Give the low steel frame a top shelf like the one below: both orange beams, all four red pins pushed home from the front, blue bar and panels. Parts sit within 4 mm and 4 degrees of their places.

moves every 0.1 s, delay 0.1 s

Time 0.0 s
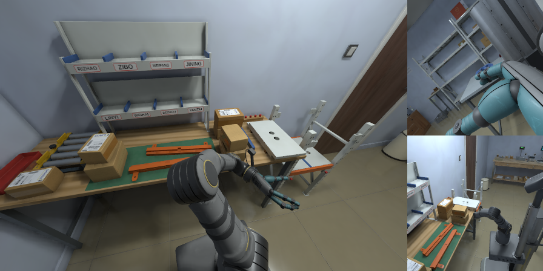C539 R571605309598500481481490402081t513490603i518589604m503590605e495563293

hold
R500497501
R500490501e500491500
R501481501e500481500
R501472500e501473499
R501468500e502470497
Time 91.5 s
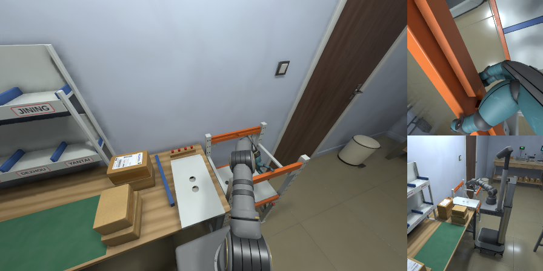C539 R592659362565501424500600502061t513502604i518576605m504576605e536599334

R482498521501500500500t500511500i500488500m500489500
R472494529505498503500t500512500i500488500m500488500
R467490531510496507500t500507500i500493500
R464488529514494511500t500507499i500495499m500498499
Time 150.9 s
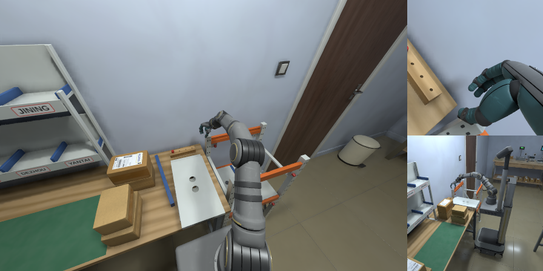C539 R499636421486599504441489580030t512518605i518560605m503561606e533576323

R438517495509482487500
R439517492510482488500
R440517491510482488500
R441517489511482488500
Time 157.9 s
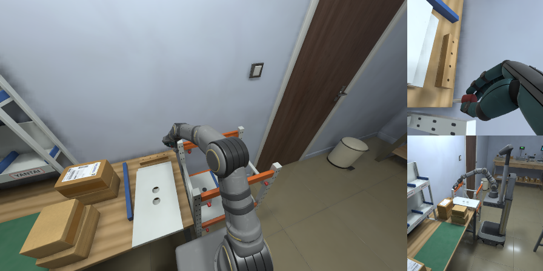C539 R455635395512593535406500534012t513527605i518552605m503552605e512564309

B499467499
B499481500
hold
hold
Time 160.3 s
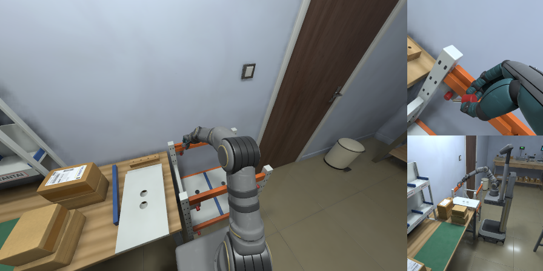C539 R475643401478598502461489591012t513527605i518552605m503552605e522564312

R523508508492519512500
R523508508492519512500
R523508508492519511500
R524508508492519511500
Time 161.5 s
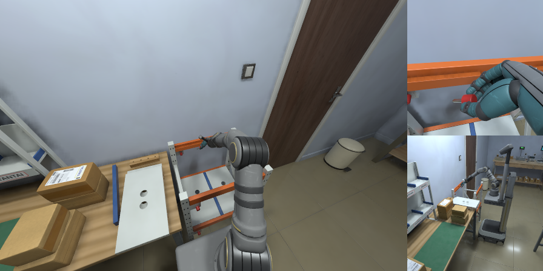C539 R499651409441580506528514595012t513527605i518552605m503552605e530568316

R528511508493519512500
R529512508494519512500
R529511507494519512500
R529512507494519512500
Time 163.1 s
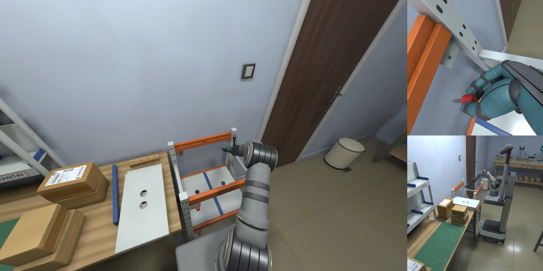C539 R538669421426541554564567538012t513527605i518552605m503552605e545582325

R522513514498517517500
R519510515499517517500t501509497i500495498
R515508516499516517500t501510497i500494498
R511505516499516517500m500495498
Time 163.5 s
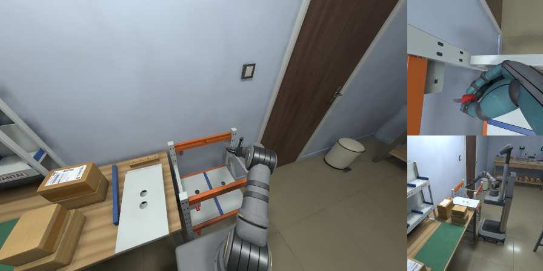C539 R546673426432528567556580524012t513528605i518552605m503552605e548589327

R507502516499515516500
R504499514499513514500t501509498i499495499m500496499
R502498511500510510500t500507498i499496499
R501499506500506506500
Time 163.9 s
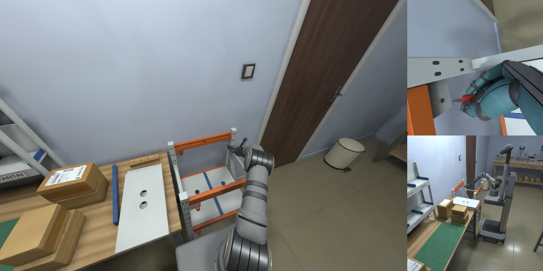C539 R549673432440517578543589514012t513528605i518552605m503552605e549595329

hold
R500499501500501501500
hold
hold
R498499503500497500500
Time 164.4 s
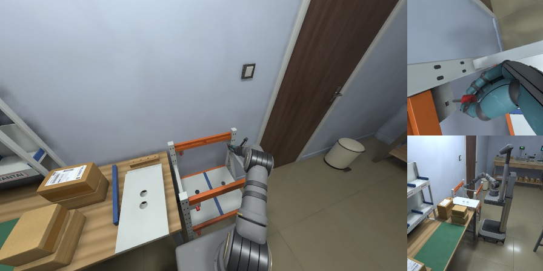C539 R549673433442514581540591513012t513527605i518552605m503552605e549596330

R497498504499494500500
R497498504
hold
R499499501500499500500
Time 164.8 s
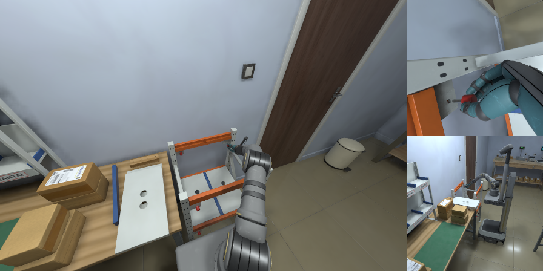C539 R548673434439515578540591514012t513527605i518552605m503552605e548597331

hold
hold
R500500503499499499500
R499500506
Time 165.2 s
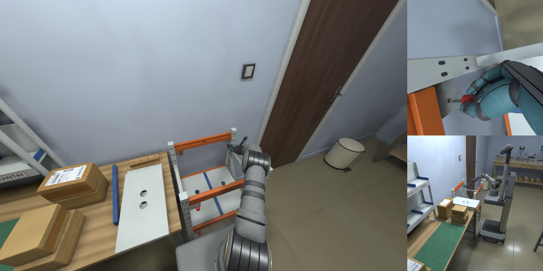C539 R548672434438515577540591514012t513527605i518552605m503552605e547597331

R497500509
R496500510
R497499508
hold
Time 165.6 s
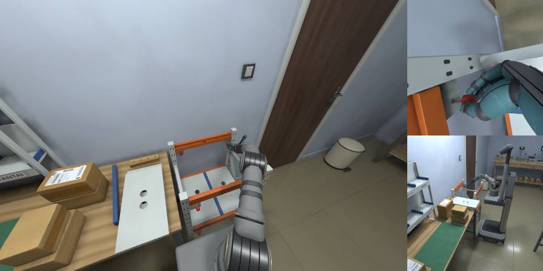C539 R547672437437516576540591514012t513527605i518552605m503552605e545600332

hold
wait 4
R499500499
hold
hold
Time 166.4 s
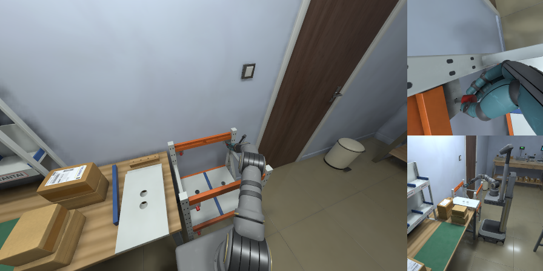C539 R547672438437516576540591514012t513527605i518552605m503552605e545601333

hold
R499500505
R497500509
R496500511
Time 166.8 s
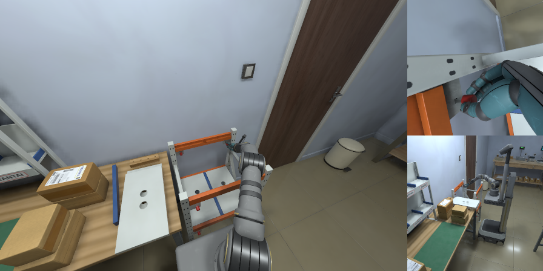C539 R547673439437516576540591514012t513527605i518552605m503552605e545601333

R496499510
R497499509
R497500507
R498500505
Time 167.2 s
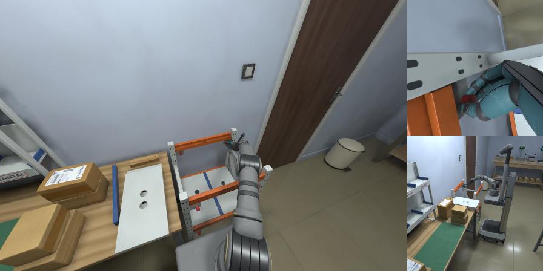C539 R545673442437516576540591514012t513527605i518551605m503552605e543605334

hold
R498499503t501510497m500496498
Rt501511497i500496499
Rt501512497
Rt501509498m501497499
R498500502t500503500i500499500m500499500
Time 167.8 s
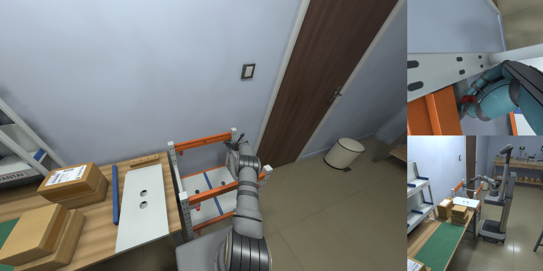C539 R545673442438517576540591513012t512527605i517551605m503551605e542606335

R499501501t500499500i500501500m500501500
R499501500t500499500
Rt500498499i500503500m500502500
Rt500498499i500504500m500503500
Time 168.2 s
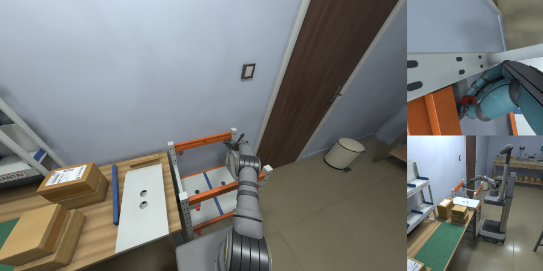C539 R545673442438516576540591514015t512524605i517551604m503552605e543606334

Rt500495499i500507500m500506500
Rt501493500i500511501m500507500
Rt501495500i501512501
Ri501511501
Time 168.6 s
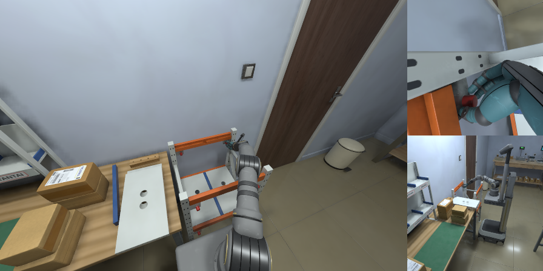C539 R545673442438516576540591514027t512519604i517558605m503558605e543606334

R500499500
R503499493i500498500
R505499486i500495500
R506499482i500494500
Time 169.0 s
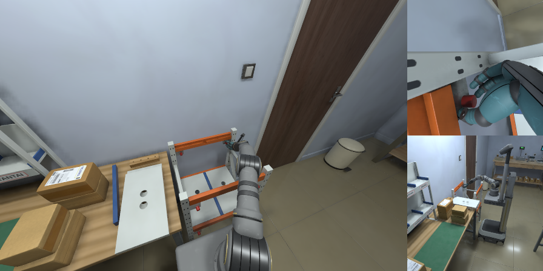C539 R546673441438516576540591514032t513518604i518565605m503560605e543605334

R506499482i500497500
R504499488
hold
R500499498
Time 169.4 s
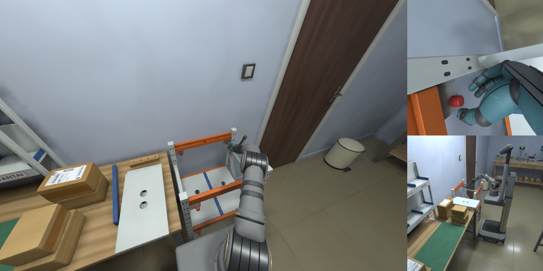C539 R548673436438516577540591514030t513518604i518561605m503560605e546599332

hold
hold
R499494494501496497500
R497488488503492494500
R492478480505487490500
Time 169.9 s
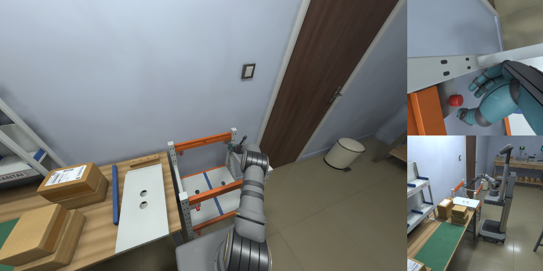C539 R547672435437516576541590514030t513518604i518561605m503560605e547598331

R486472475507485489500
R475465474509483489500e503461481
R466462475511482490500
R456461478513482491500
